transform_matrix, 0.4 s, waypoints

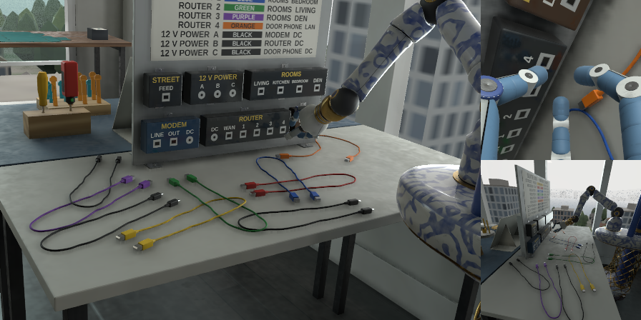R 652 146 886, 84 5 -55, -55 1 -84, 31, tips 0 -23 147, 20 12 147, -20 12 146. Base. Camera -709 979 1315, 85 -41 -32, -41 -91 7
matrix: 0.040 -0.547 0.836 0.652 -0.998 0.010 0.054 0.146 -0.038 -0.837 -0.546 0.886; gripper: 0.031; thumb: 0.000 -0.023 0.147; index: 0.020 0.012 0.147; middle: -0.020 0.012 0.146
base: 0.000 0.000 0.000

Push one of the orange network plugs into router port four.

matrix: 0.136 -0.615 0.776 0.648 -0.991 -0.085 0.106 0.144 0.001 -0.784 -0.621 0.888
